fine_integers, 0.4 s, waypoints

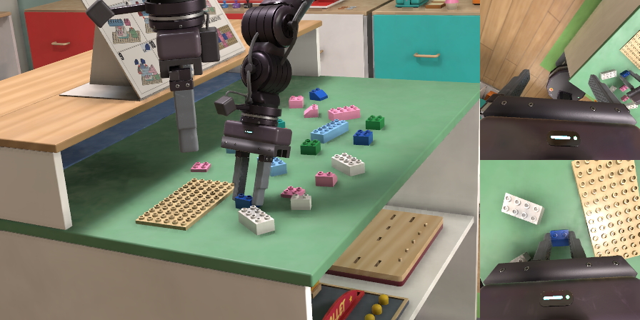R 494 -49 19, 16 31 -94, 88 -47 0, 31. L 492 282 246, 0 0 -100, 26 -97 0, 110. Base. Camera 241 1167 519, 20 -92 -33, -98 -18 -8
49446,-4885,1918,-25081,-15045,-4491,3075,49223,28247,24638,31107,4072,59,11000,0,0,0

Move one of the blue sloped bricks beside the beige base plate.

49438,-4934,1790,-25125,-14996,-4493,4575,49229,28270,24630,31143,3916,53,11000,-5,-15,5
